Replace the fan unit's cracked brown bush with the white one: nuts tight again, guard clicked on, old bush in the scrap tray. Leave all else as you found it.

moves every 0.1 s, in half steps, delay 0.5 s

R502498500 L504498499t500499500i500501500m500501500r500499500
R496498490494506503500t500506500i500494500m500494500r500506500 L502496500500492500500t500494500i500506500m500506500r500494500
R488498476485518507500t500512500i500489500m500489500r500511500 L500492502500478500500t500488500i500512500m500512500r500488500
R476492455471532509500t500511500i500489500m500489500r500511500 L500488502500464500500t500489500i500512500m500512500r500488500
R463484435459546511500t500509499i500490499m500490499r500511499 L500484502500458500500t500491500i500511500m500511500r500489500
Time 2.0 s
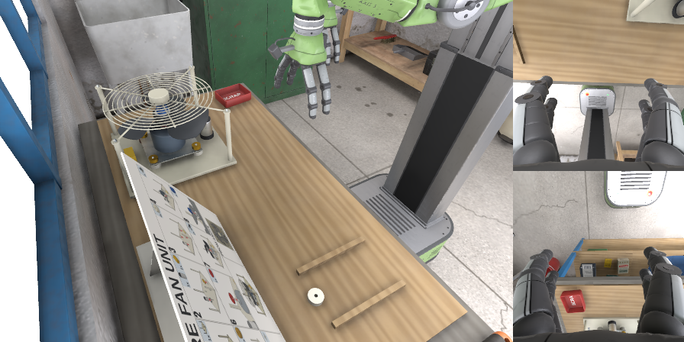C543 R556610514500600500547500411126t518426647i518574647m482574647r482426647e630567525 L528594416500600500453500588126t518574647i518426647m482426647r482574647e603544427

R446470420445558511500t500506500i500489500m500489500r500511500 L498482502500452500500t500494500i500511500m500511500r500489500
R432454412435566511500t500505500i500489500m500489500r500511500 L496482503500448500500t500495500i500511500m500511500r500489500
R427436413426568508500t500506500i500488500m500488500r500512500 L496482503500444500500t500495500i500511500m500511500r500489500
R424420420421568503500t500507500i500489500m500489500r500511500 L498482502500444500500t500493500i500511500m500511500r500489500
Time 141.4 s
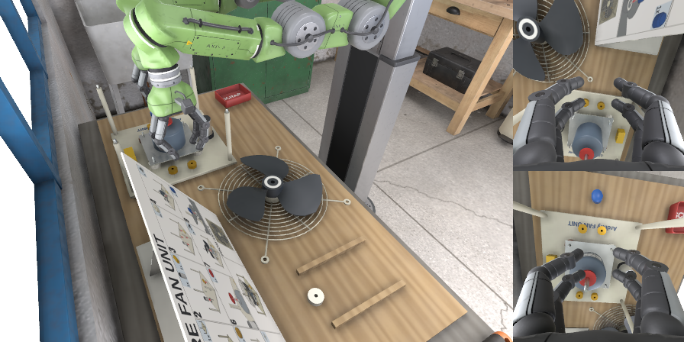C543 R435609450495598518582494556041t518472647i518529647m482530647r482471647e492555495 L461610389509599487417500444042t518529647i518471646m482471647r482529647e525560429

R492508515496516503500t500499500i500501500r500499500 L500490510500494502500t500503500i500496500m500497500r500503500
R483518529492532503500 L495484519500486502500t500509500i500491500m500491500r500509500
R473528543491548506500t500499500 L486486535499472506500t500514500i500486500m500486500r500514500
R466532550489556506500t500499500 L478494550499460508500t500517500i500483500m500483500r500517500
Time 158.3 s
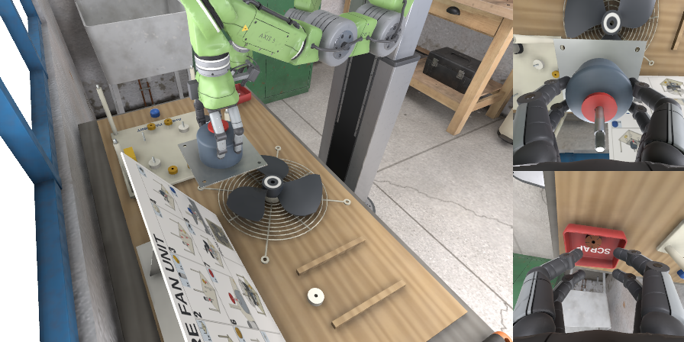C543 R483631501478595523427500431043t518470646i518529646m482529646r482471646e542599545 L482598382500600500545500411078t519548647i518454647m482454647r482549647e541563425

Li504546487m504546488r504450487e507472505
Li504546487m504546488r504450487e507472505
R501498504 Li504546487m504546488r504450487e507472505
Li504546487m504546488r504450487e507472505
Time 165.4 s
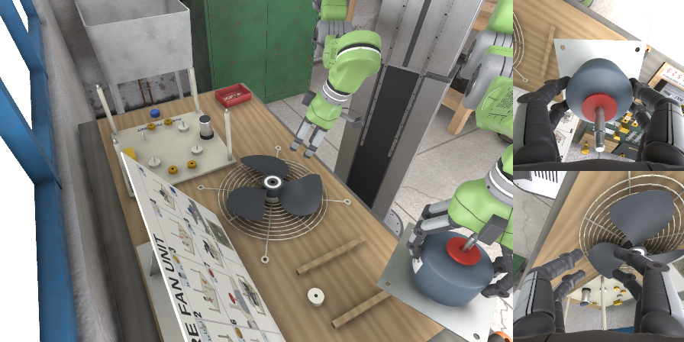C543 R534620402470595512466501406043t518470646i518529646m482529646r482471646e555582473 L577599308500600500580501440078t518548647i518454647m482454647r482549647e607563375

Li504547486m505547487r504450486
Li504547486m505547487r504450486
Li504547486m505547487r504450486
Li504547486m505547487r504450486
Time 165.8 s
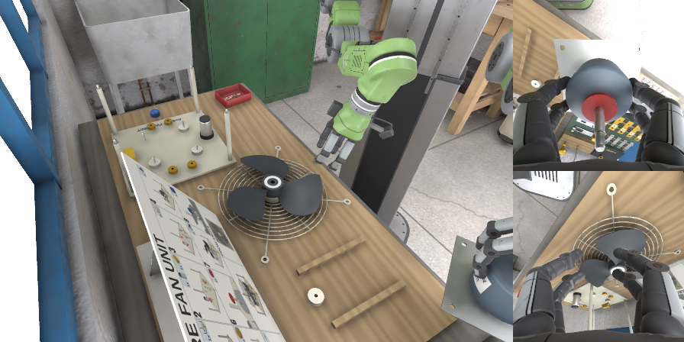C543 R543620394469595510472501404043t518470646i518529646m482529646r482471646e561583463 L592598303500600500584501445078t518548647i518454647m482454647r482549647e621563370

Li504547486m505547487r504450486
Li504547486m505547487r504450486
Li504547486m505547487r504450486
R499498504r500499500 Li504547486m505547487r504450486
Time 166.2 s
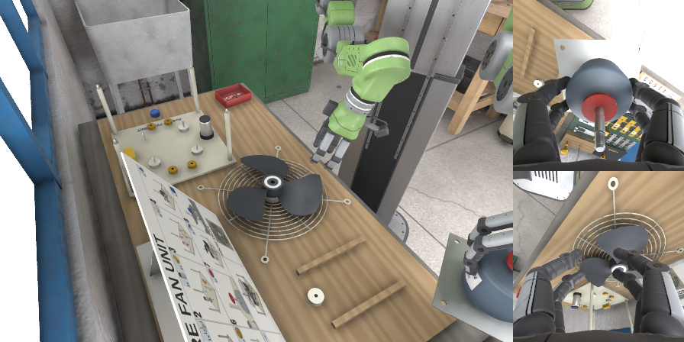C543 R541621395470595510472501404043t518470646i518529646m482529646r482471646e561582463 L590598304500600500583500445078t518548647i518454647m482454647r482549647e620563370

R497500484500490498500 Li504547486m505547487r504450486
R493504461499480496500 Li504547486m505547487r504450486
R487508437499468496500e496506450 Li504547486m505547487r504450486
R484510419499460494500e494502440 Li504547486m505547487r504450486
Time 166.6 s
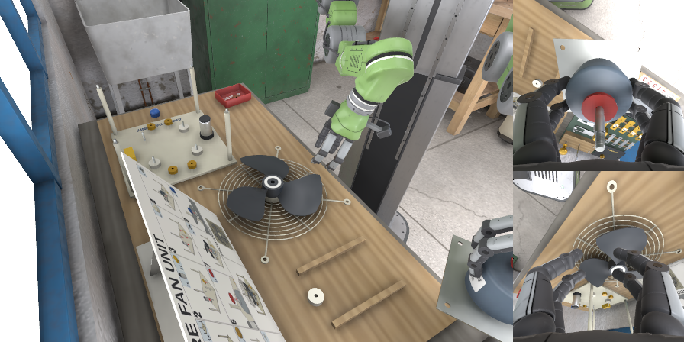C543 R542620394470595510472501404043t518470646i518529646m482529646r482471646e561582463 L591598303500600500583500445078t518548647i518454647m482454647r482549647e620563370

R483510412499456494500 Li504547486m505547487r504450486
R481510410497454494500 Li504547486m505547487r504450486
R483510410495452497500 Li504547486m505547487r504450486
R483510410496452499500 L501488506i504547486m505547487r504450486
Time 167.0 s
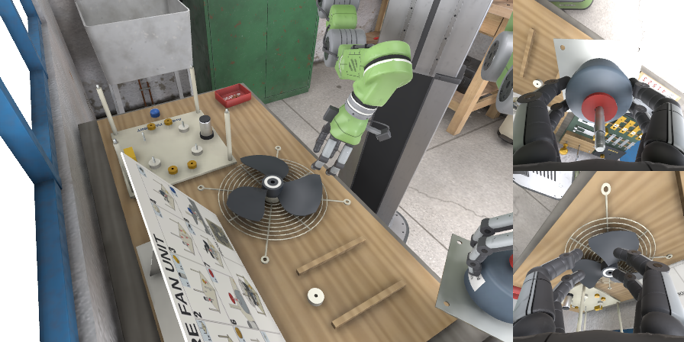C543 R541621388470595507481501402043t518470646i518529646m482529646r482470646e561584460 L591598304500600500583500445078t518548647i518454647m482454647r482549647e620563370

R483510410496454499500 Li504547486m505547487r504450486
R483510410494454499500 Li504547486m505547487r504450486
R481510410494454501500 Li504547486m505547487r504450486
R481510410494452503500 Li504547486m505547487r504450486
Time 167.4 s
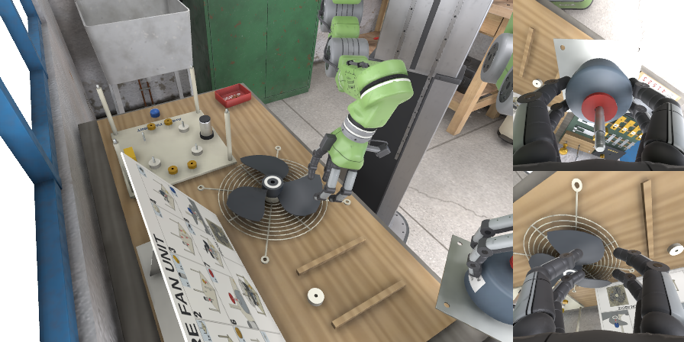C543 R537624369473596499512502401043t518471646i518529646m482529646r482470646e559584446 L591598303500600500583500445078t518548647i518454647m482454647r482549647e620563370

R481510410494452503500 Li504547486m505547487r504450486
R483510412492454503500 Li504547486m505547487r504450486
R484508416493456505500 Li504547486m505547487r504450486
R485508421493458505500 Li504547486m505547487r504450486
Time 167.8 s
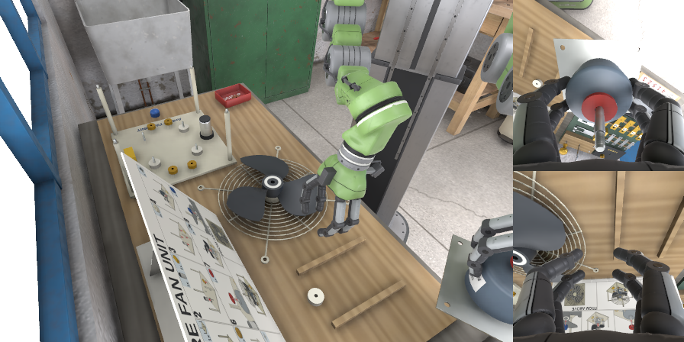C543 R534627348476597489544500410043t518471646i518529646m482529646r482470646e557583433 L591598303500600500583500445078t518548647i518454647m482454647r482549647e621563370

R488508439493468505500 Li504547486m505547487r504450486
R491508461494478503500 Li504547486m505547487r504450486
R495518483496488503500 Li504547486m505547487r504450486
R497528496 Li504547486m505547487r504450486
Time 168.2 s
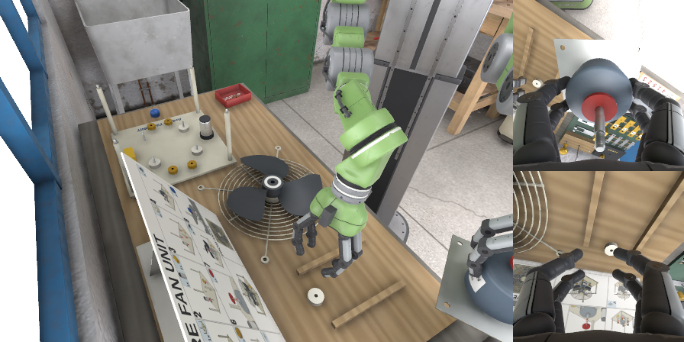C543 R530630328479596479571500429043t518471646i518529646m482529646r482470646e554579420 L591598303500600500583500445078t518548647i518454647m482454647r482549647e621563370

R501524506 Li504547486m505547487r504450486
R501508506 Li504547486m505547487r504450486
Li504547486m505547487r504450486
Li504547486m504547487r504450486
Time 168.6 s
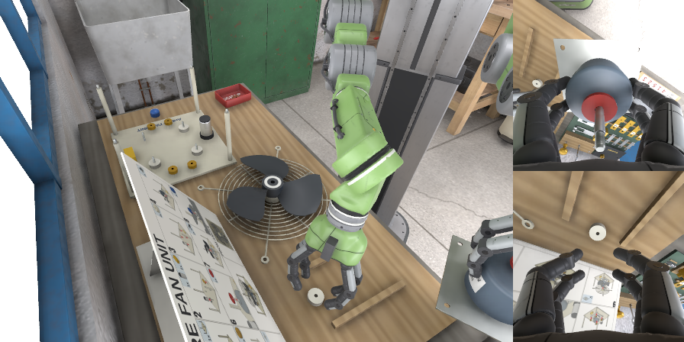C543 R528632316482594473584501445043t518471646i518529646m482529646r482470646e551573411 L591598303500600500583500445078t518548647i518454647m482454647r482549647e621563370

Li504547486m504547487r504450486
Li504547486m504547487r504450486
Li504547486m504547487r504450486
R501496508 Li504547486m504547487r504450486
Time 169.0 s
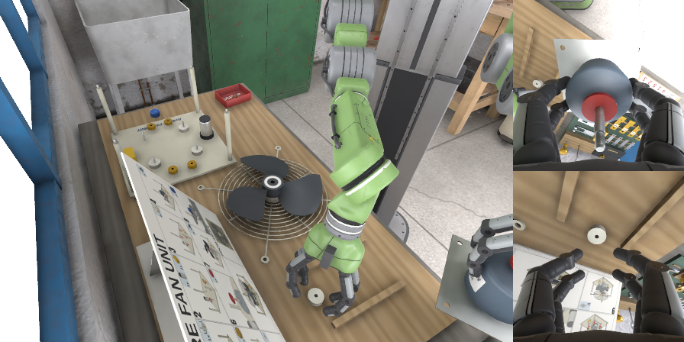C543 R528636315481594472584501446043t518471646i518529646m482529646r482470646e551574410 L591598303500600500583500445078t518548647i518454647m482454647r482549647e621563370

Li504547486m504547487r504450487
Li504547486m504547487r504450487
Li504547486m504547487r504450486
Li504547486m504547487r504450486
R499504506 Li504547486m504547487r504450486
R500524510 Li504547486m504547487r504450487
R500540512 Li504547486m504547487r504450487
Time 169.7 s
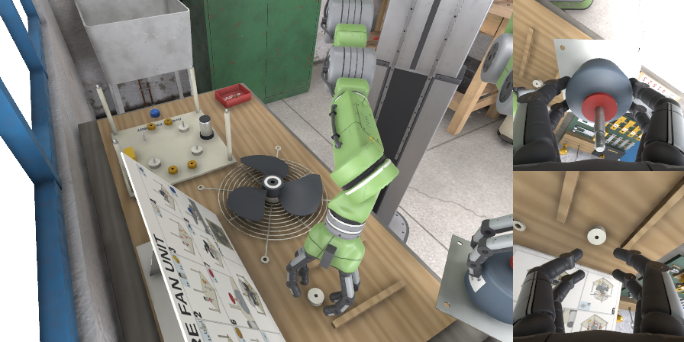C543 R528636316481594472584501446043t518471646i518529646m482529646r482470646e551575411 L591598303500600500583500445078t518548647i518454647m482454647r482549647e621563370

R500538512 Li504547486m504547487r504450486
R499526508t500504500i500496500m500496500r500504500 Li504547486m504547487r504450486
R499514506t500509500r500510500 Li504547486m504547487r504450486
Rt500504500i500496500m500495500r500506500 Li504547486m504547487r504450487
R501498506t500504500i500496500m500496500r500505500 Li504547486m504547487r504450487
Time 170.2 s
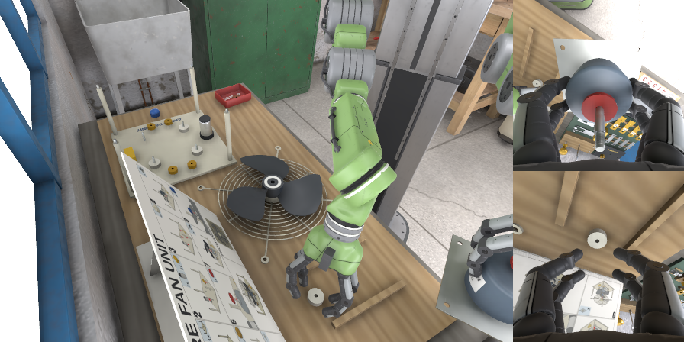C543 R528640316481594472584501446043t518471646i518529646m482529646r482470646e551575411 L591598303500600500583500445078t518548647i518454647m482454647r482549647e621563370

Rt500503500i500496500m500496500r500503500 Li504547486m504547487r504450486
Ri500496500m500496500 Li504547486m504547487r504450486
Rt500501500i500498500m500498500 Li504547486m504547487r504450486
R499494506t500507497i500488496m500489496r500511496 Li504547486m504547487r504450487
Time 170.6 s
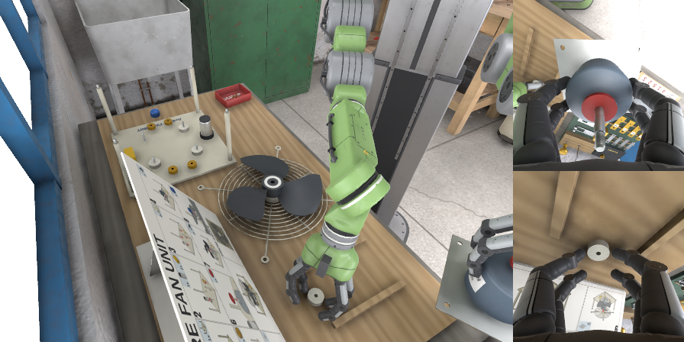C543 R528645317481594472584501446034t518476646i518526646m482526646r482475646e551577411 L591598303500600500583500445078t518548647i518454647m482454647r482549647e621563370

R499490506t500514494i500478492m500480492r500520492 Li504547486m504547487r504450487
R499486506t500518493i500474490m500477491r500523490 Li504547486m504547487r504450486
R501480504t500513495i500481493m500490496r500511496 Li504547486m504547487r504450486
R501472504t500511497i500485496m500500501r500500501 Li504547486m504547487r504450487
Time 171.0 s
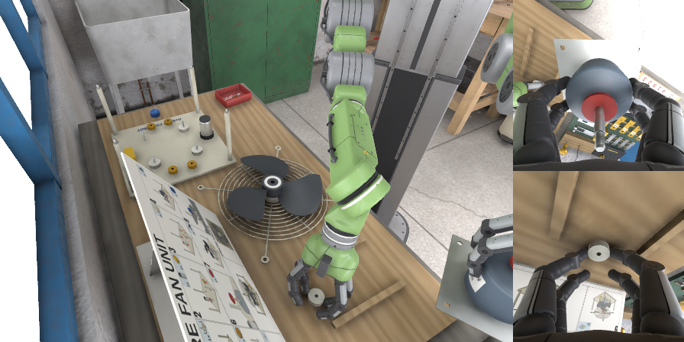C543 R528646317481594472584501446029t518478647i518524647m482522646r482479646e551577411 L591598303500600500583500445078t518548647i518454647m482454647r482549647e621563370

R501464506t500508498i500490497m500505502r500496502 Li504547486m504547487r504450487
R499458506t500506499i500493498m500507503r500494503 Li504547486m504547487r504450487
R499462506t500505499i500494499m500508503r500493503 Li504547486m504547487r504450486
R501476504t500504499i500496499m500507503r500493503 Li504547486m504547487r504450486
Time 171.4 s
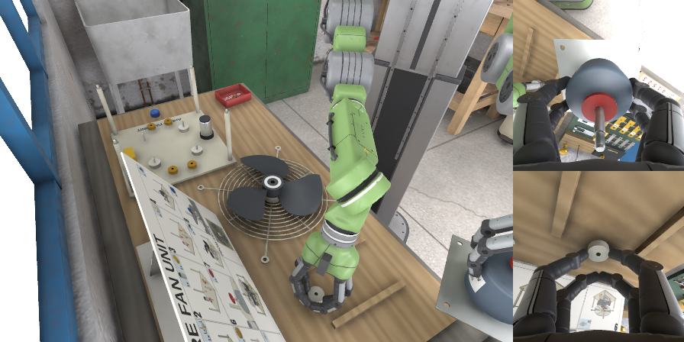C543 R528644317481594472584501446025t518480646i518521646m482507641r482494641e551577412 L591598303500600500583500445078t518548647i518454647m482454647r482549647e621563370

Rt500503499i500497500m500505502r500494502 Li504547486m504547487r504450487
Rm500504501 Li504547486m504547487r504450487
R499496504t500502499i500497499r500497500 Li504547486m504547487r504450487
Ri500497499m500503500r500498500 Li504547486m504547487r504450486
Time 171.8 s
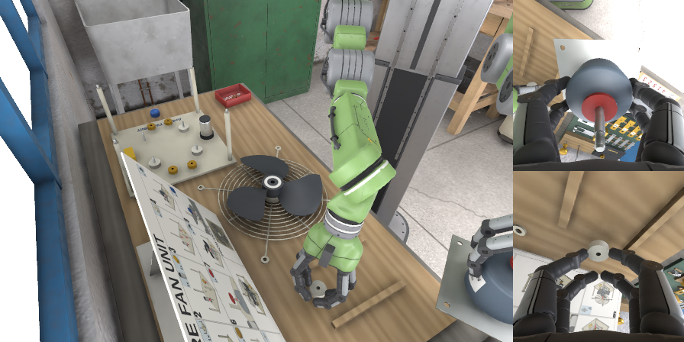C543 R528637317481594472584501446027t518479647i518522646m482511643r482490643e552576412 L591598303500600500583500445078t518548647i518454647m482454647r482549647e621563370

R499494506r500498500 Li504547486m504547487r504450486
R495478507500496500500t500502500r500498501 Li504547486m504547487r504450487
R489454506500494500500r500499500 Li504547486m504547487r504450487
R477424508500488498500t500503499i500496499m500499500r500501500 Li504547486m504547487r504450487
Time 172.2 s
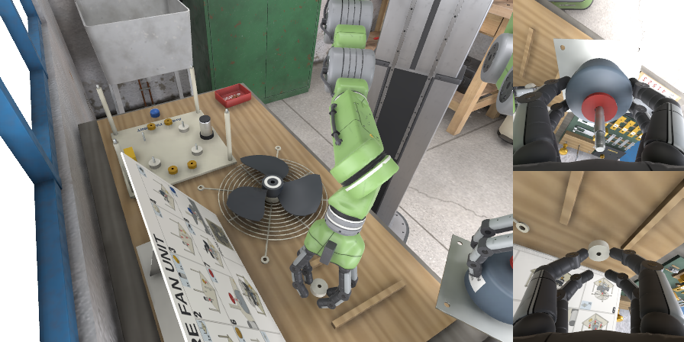C543 R528636317481594472584501446028t518479647i518523647m482518646r482484646e552576412 L591598303500600500583500445078t518548647i518454647m482454647r482549647e621563370

R467400510500480498500t500503499r500501500 Li504547486m504547487r504450486
R459386511502476500500t500502499i500497499e470446491 Li504547486m504547487r504450486
R457382511502476500500m500501500r500499500 Li504547486m504547487r504450487
R461394511500478500500 Li504547486m504547487r504450487
R471416509500482500500i500498500m500501501 Li504547486m504547487r504450487
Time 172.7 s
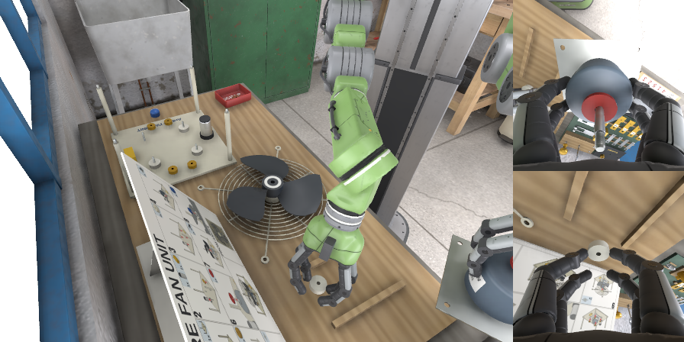C543 R527631317482594472585501448029t518478647i518523647m482520646r482481646e551575412 L591598303500600500583500445078t518548647i518454647m482454647r482549647e621563370

R483448507t500503499i500497499m500499500r500501500 Li504547486m504547487r504450486
R493476505t500504499i500495499m500497500r500503500 Li504547486m504547487r504450486
Li504547486m504547487r504450487
R499498506500500500500t500503500i500496499m500499500r500501500 Li504547486m504547487r504450487
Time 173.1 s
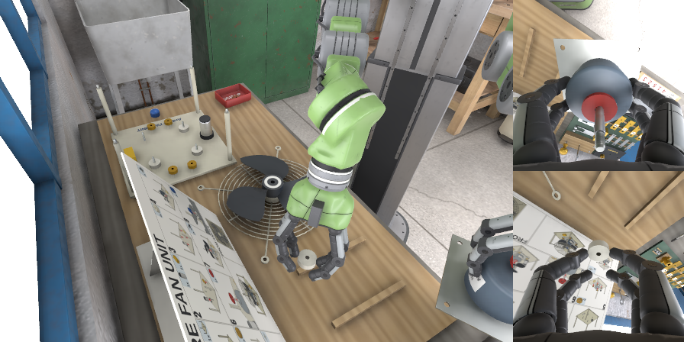C543 R519609318487594470592500462028t518478647i518523646m482519646r482482646e546565411 L591598303500600500583500445078t518548647i518454647m482454647r482549647e621563370

Rt500502500m500501500r500499500 Li504547486m504547487r504450487
Ri500497499m500502500r500498500 Li504547486m504547487r504450487
Rt500502499 Li504547486m504547487r504450487 B499496494
Rr500498500 Li504547486m504547487r504450487 B498488483
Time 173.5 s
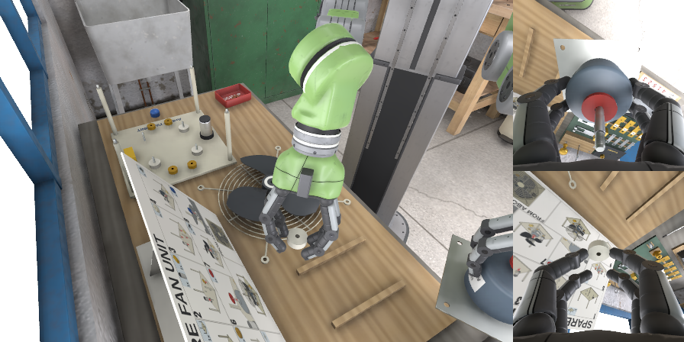C543 R515598318489594469595501469028t518479646i518523647m482519646r482482646e542560410 L591598303500600500583500445078t518548647i518454647m482454647r482549647e621563370

Ri500498499m500501500 Li504547486m504547487r504450486 B496477467
Ri500498500 Li504547486m504547487r504450486 B493466453
Rt500501500 Li504547486m504547487r504450486 B491458441
R492496515t500502499i500497499r500501500 Li504547486m504547487r504450487 B489452433
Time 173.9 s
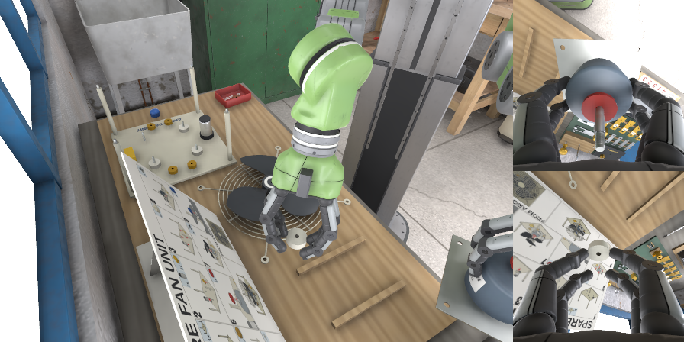C543 R515598319489595469595501469028t518479647i518523647m482518646r482483646e542560410 L591598303500600500583500445078t518548647i518454647m482454647r482549647e621563370

Ri500496499m500499500 Li504547486m504547487r504450487 B488448427
Ri500497499 Li504547486m504547487r504450487 B487447425
Rt500503500i500496499r500501500 Li504547486m504547487r504450487 B488448426
Ri500494499m500498500r500502500 Li504547486m504547487r504450487 B489452431
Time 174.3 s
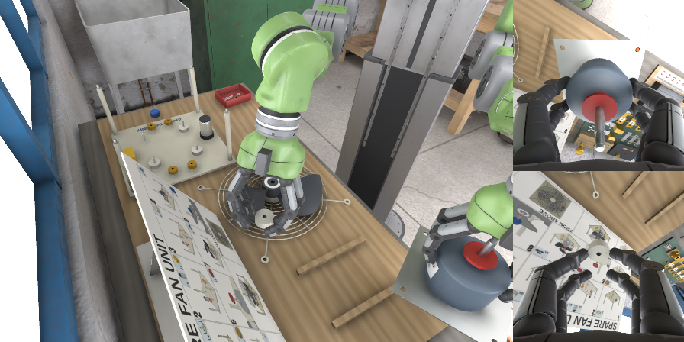C543 R498598332486595471592501461029t518479647i518523646m482520646r482481646e532560423 L572599311499600501579501438078t518548647i518454647m482454647r482549647e606563376

Ri500495499 Li504547486m504547487r504450487 B490457438
Rt500503499i500496499m500499500r500501500 Li504547486m504547487r504450486 B492464448
Ri500497499m500501500r500499500 Li504547486m504547487r504450486 B494472461
Rt500503499i500498500 Li504547486m504547487r504450486 B497483476
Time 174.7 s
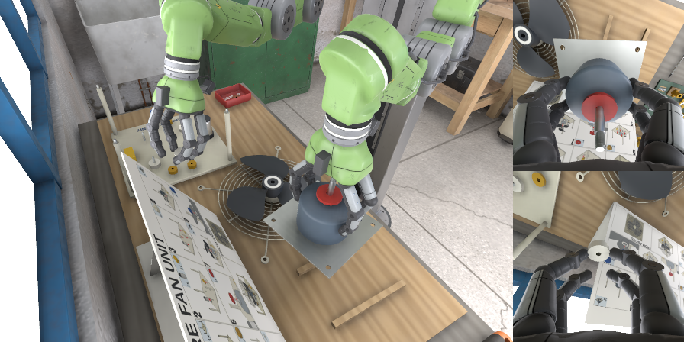C543 R457598377481595473582500443028t518479646i518523646m482520646r482482646e510560457 L525598340500600500564500423078t518548647i518454647m482454647r482549647e573563396

Rt500502499m500502500r500498500 Li504547486m504547487r504450487 B499493490
Li504547486m504547487r504450486
Li504547486m504547487r504450486
Li504547486m504547487r504450487
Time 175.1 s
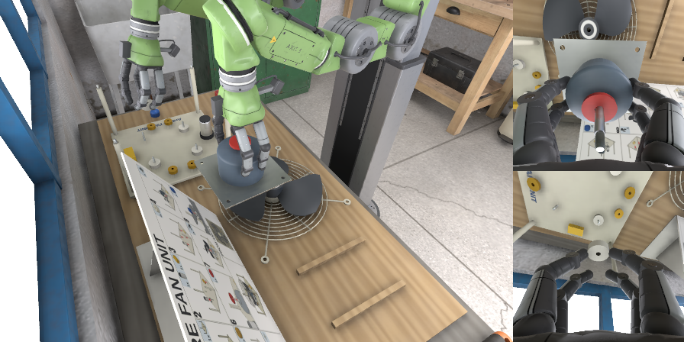C543 R430598421477594477571500429028t518479647i518522646m482518646r482484646e497560489 L491598373500600500549500413078t518548647i518454647m482454647r482549647e548563418

Rt500501500 Li504547486m504547487r504450487
Li504547486m504547487r504450487
Li504547486m504547487r504450487
Ri500498499 Li504547486m504547487r504450486
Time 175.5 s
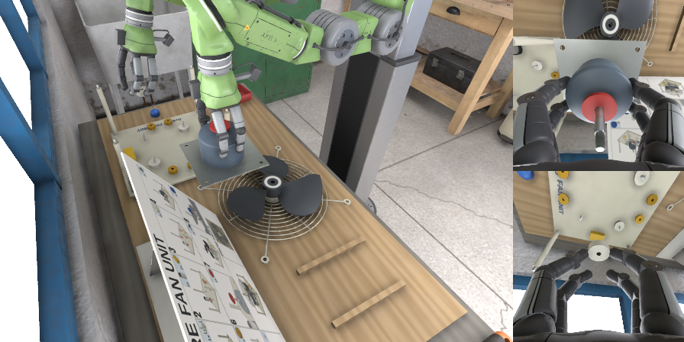C543 R425598432476594478567500426028t518479647i518523647m482520646r482482646e495559498 L483598382500600500545500411078t518548647i518454647m482454647r482549647e543563424

Li504547486m504547487r504450486
Li504547486m504547487r504450487
Li504547486m504547487r504450487
R503498506 L503490506i504547486m504547487r504450487
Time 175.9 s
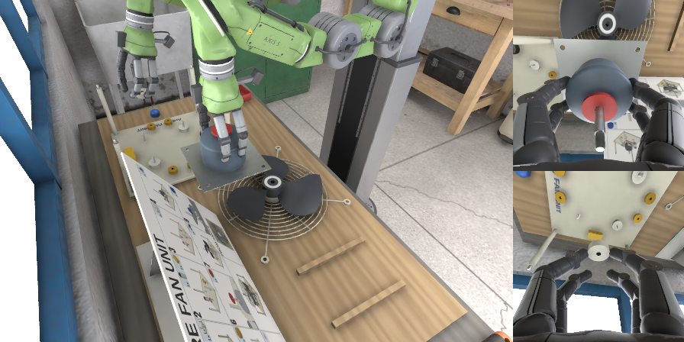C543 R426598431475595478567501426029t518478647i518523647m482520646r482482646e495560498 L484598380500600500545500411078t518548647i518454647m482454647r482549647e543563424

R501504508e496504499 L503494508i504547486m504547487r504450487e495500497
R501506508e495506497 L501496508i504547486m504547487r504450487
Li504547486m504547487r504450486
Li504547486m504547487r504450486
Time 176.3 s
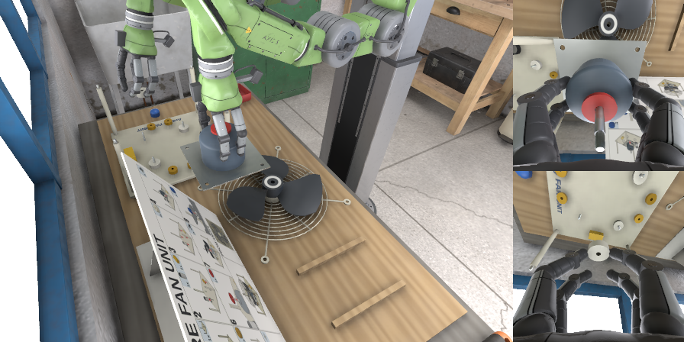C543 R426598432476595478567501426029t518478647i518523647m482520646r482482646e495560498 L484598381500600500545500411078t518548647i518454647m482454647r482549647e543563424

Li504547486m504547487r504450487
L505488503i504547486m504547487r504450487
Li504547486m504547487r504450487
R499504508500498500500 Li504547486m504547487r504450486
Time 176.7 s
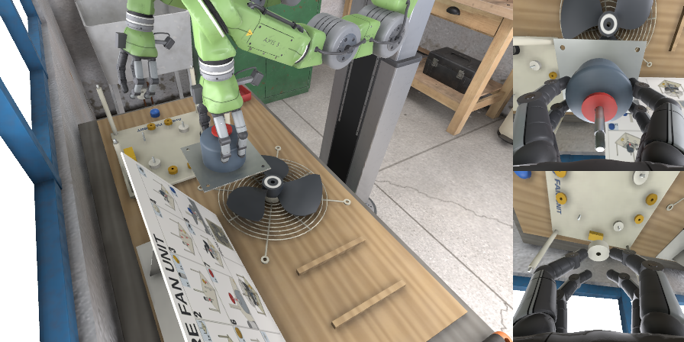C543 R426599432476595478567501426029t518478647i518523646m482520646r482482646e495561498 L484599381500600500545500411078t518548647i518454647m482454647r482549647e543564424

R489530516500490500500 Li504547486m504547487r504450486
R476560526498482500500 Li504547486m504547487r504450487
R465584534498474500500 Li504547486m504547487r504450487
R462590537498472502500 Li504547486m504547487r504450487
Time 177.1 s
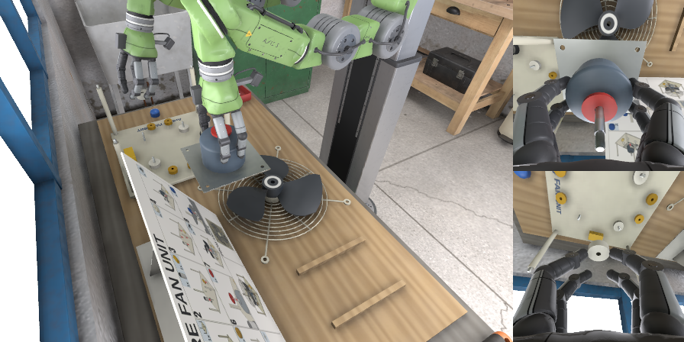C543 R426599431476595479567501426029t518478647i518523646m482520646r482482646e495561498 L484600381500600500545500411078t518548647i518454647m482454647r482549647e543564424

R467580532498476502500 Li504547486m504547487r504450486
R478558526498482502500 Li504547486m504547487r504450486
R490526516498490502500 Li504547486m504547487r504450487
Li504547486m504547487r504450487
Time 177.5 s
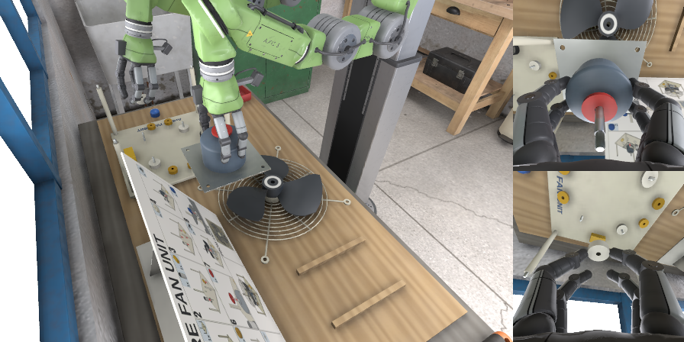C543 R424604433477595478571501429029t518478647i518523646m482520646r482482646e494564499 L484599381500600500545500411078t518548647i518454647m482454647r482549647e543564424

R505498503498500500500 Li504547486m504547487r504450487
Li504547486m504547487r504450487
R503498506 Li504547486m504547487r504450486
R501498506 Li504547486m504547487r504450486
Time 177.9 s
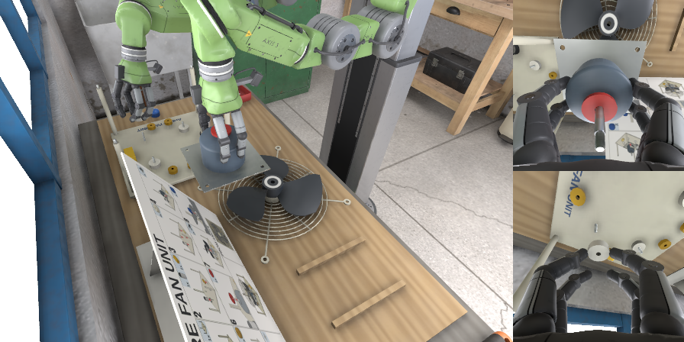C543 R416623439481594473583501444029t518478647i518523646m482520646r482481646e490569504 L484600381500600500545500411078t518548647i518454647m482454647r482549647e543564424

R501508506 Li504547486m504547487r504450487
R501518504 Li504547486m504547487r504450487
R501528504 Li504547486m504547487r504450487
R503532504 Li504547486m504547487r504450486
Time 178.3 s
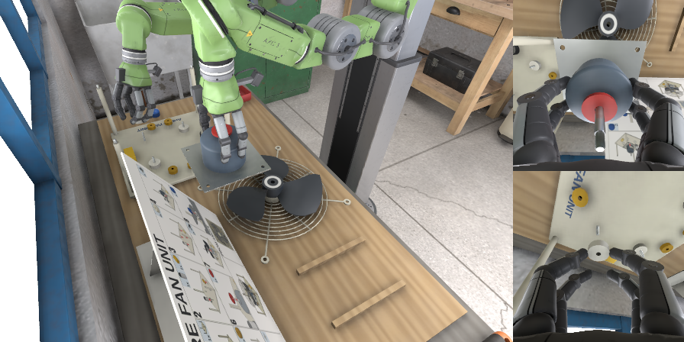C543 R415624440481594472584500445029t518478647i518523646m482520646r482481646e490570504 L484599381500600500545500411078t518548647i518454647m482454647r482549647e543564424

R503530506 Li504547486m504547487r504450486
R503520506 Li504547486m504547487r504450487
R503512506 Li504547486m504547487r504450487
R505508505 Li504547486m504547487r504450487
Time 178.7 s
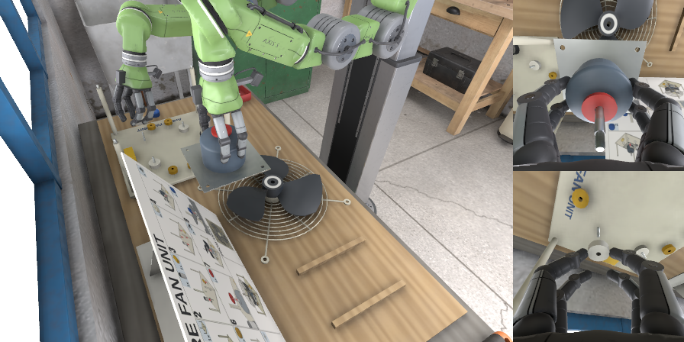C543 R415626440481594472584500445029t518478647i518523646m482520646r482481646e489570504 L484599381500600500545500411078t518548647i518454647m482454647r482549647e543564424

R505504503 Li504547486m504547487r504450487
R503502504 Li504547486m504547487r504450487
R503502504 Li504547486m504547487r504450486
R503504506 Li504547486m504547487r504450486
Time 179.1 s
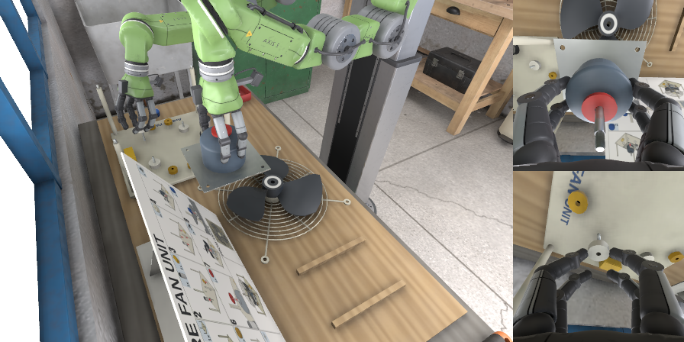C543 R415633440481594472584500445029t518478647i518523646m482520646r482481646e489572504 L484600381500600500545500411078t518548647i518454647m482454647r482549647e543564424

R503506506 Li504547486m504547487r504450487
R503504506 Li504547486m504547487r504450487
R503500504 Li504547486m504547487r504450487
Li504547486m504547487r504450487
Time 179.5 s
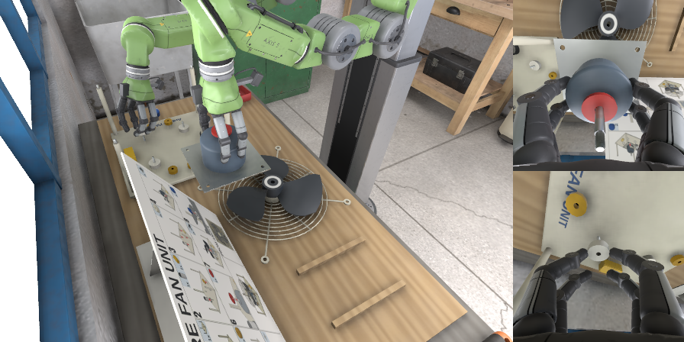C543 R415635440481594472584500445029t518478647i518523646m482520646r482481646e489572504 L484599381500600500545500411078t518548647i518454647m482454647r482549647e543564424

Li504547486m504547487r504450487
Li504547486m504547487r504450487
Li504547486m504547487r504450487
Li504547486m504547487r504450487
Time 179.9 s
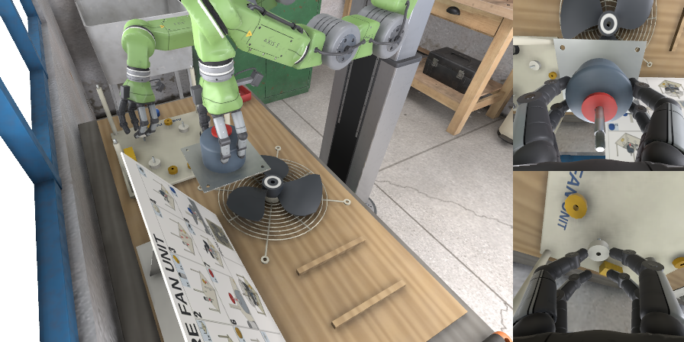C543 R415636440481594472584500445029t518478647i518523646m482520646r482481646e489573504 L484599381500600500545500411078t518548647i518454647m482454647r482549647e543564424

R503496506 Li504547486m504547487r504450487
R503496508 Li504547486m504547487r504450487
Li504547486m504547487r504450487
Li504547486m504547487r504450487
Li504547486m504547487r504450487
Li504547486m504547487r504450487
R503502504 Li504547486m504547487r504450487
R503510504 Li504547486m504547487r504450487
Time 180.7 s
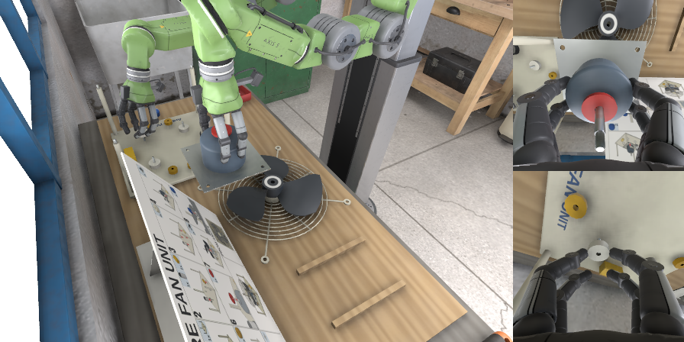C543 R415636440481594472584500445029t518478647i518523646m482520646r482481646e489573504 L484599381500600500545500411078t518548647i518454647m482454647r482549647e543564424

R503516506 Li504547486m504547487r504450487
R503516506 Li504547486m504547487r504450487
R503516506 Li504547486m504547487r504450487
R503512506i500498500 Li504547486m504547487r504450487
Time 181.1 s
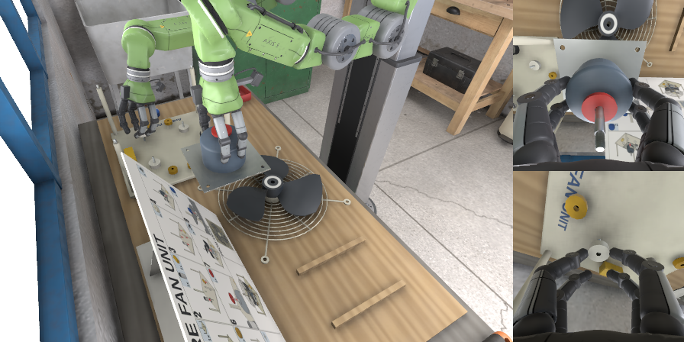C543 R415636440481594472584500445029t518478647i518523646m482520646r482481646e489573504 L484599381500600500545500411078t518548647i518454647m482454647r482549647e543564424

R503508506t500501500i500499500 Li504547486m504547487r504450487
R503504504t500499500i500501500 Li504547486m504547487r504450487
R503500504m500501500r500499500 Li504547486m504547487r504450487
Rt500497500i500502500m500502500r500498500 L501488506i504547486m504547487r504450487
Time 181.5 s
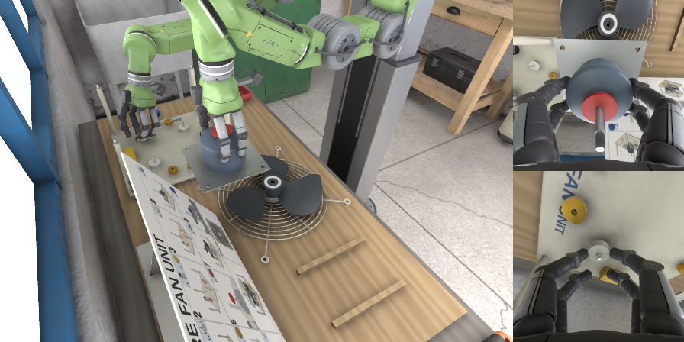C543 R415640440481594472584500445029t518479647i518523646m482520646r482481646e489573504 L484599381500600500545500411078t518548647i518454647m482454647r482549647e543564424

Rt500497500i500503500m500503500r500497500 L488496522i504547486m504547487r504450487
R505492505t500495500i500505500m500506500r500493500 L468504548i504547486m504547487r504450487e478508516
R503474506t500493500i500507500m500509501r500490501 L446516574i504547486m504547487r504450487e468508530
R503454506t500499500i500499500m500502501r500497501e495492497 L428522593i504547486m504547487r504450487e464498537
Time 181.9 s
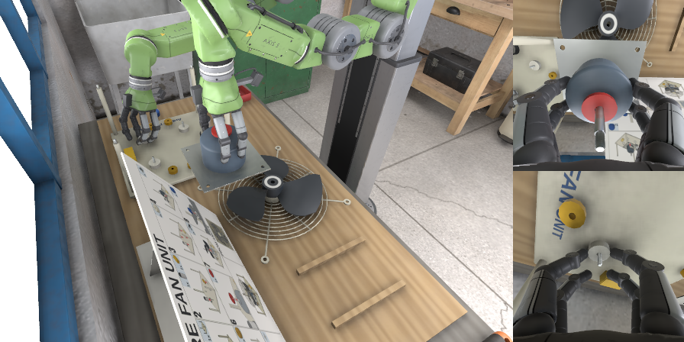C543 R415643440481594472584500445030t518478647i518524647m482520646r482481646e489574504 L484599381500600500545500411078t518548647i518454647m482454647r482549647e543564424

R503448516502504498500t500502500 L422526602i504547486m504547487r504450487e458498540
R503460528503508493500r500502500 L420528605i504547486m504547487r504450487e454504538
R500470547506516489500m500499500e487478508 L422528602i504547486m504547487r504450487e447510537
R501484567511526484500i500499500e484474513 L422526600i504547486m504547487r504450487e445504538
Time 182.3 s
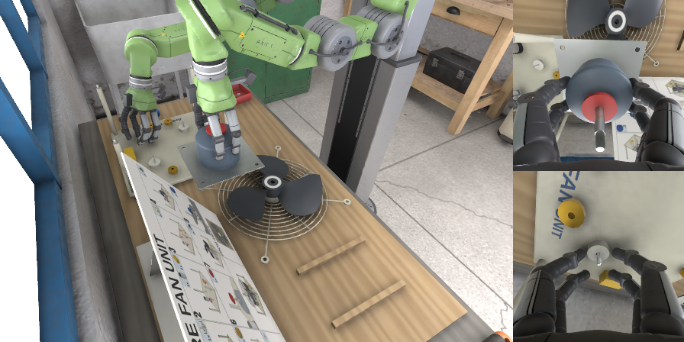C543 R415642440481594472584500445036t518475647i518527647m482523646r482478646e489574504 L481601385500600500545500411078t518548647i518454647m482454647r482549647e541566425

R500486583515532481500 L422526600t500470496e445494538
R501488593517536479500 L422526600
R502488597519538481500 L430522593
R500488595519538481500 L444514576
